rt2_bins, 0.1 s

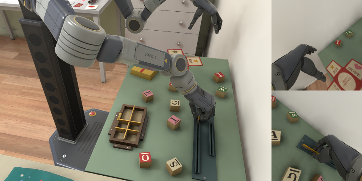R 615 -177 27, 0 0 -100, 99 10 0, 8, tips 15 35 124, 24 58 126, 6 59 126, -10 41 66, -22 39 59. L 562 220 172, 0 0 -100, -100 0 0, 96, tips 15 12 123, 21 -106 124, 4 -106 125, -13 -107 122, -28 -104 102. Base. Camera 589 -789 626, -25 72 -65, 95 32 -1

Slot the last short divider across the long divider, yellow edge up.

0 128 128 128 128 128 128 255 128 128 128 128 127 128 128 127 128 128 128 128 128 128 128 128 128 128 128 128 128 0 128 128 128 128 128 128 128 128 128 128 128 128 128 128 128 128 128 128
